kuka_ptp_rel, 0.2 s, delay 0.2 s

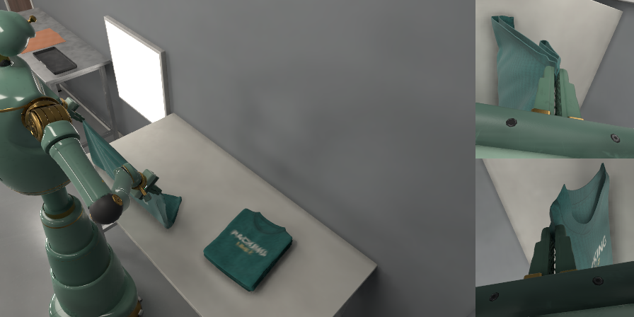R joints -10 67 -42 126 17 -61 -1, 303 -323 320, 57 0 -82, -82 0 -57, 4. L joints -14 63 -37 128 19 -66 -4, 297 310 322, 56 1 -83, 83 0 56, 4. Torso joints 678. Base. Camera -231 -1263 1496, 53 50 -68, 72 -69 5

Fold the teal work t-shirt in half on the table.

R: PTP_REL {A1 -1.96, A2 -0.46, A3 -0.82, A4 -0.94, A5 -1.84, A6 0.66, A7 0.69}
R: GRIP(1.4)
L: PTP_REL {A1 -1.72, A2 -0.22, A3 -0.89, A4 -1.06, A5 -1.30, A6 1.16, A7 0.33}
L: GRIP(0.0)
